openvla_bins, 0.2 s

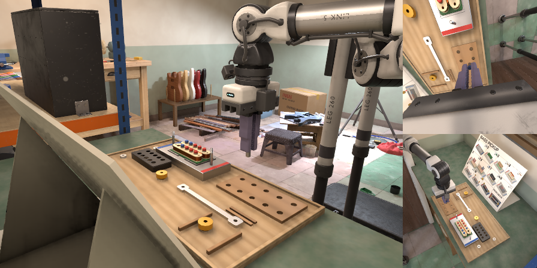R 94 21 604, 0 95 32, 77 -20 61, 8. Camera 316, 1 -95 -32

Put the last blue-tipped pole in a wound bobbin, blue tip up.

100 119 152 128 128 128 0
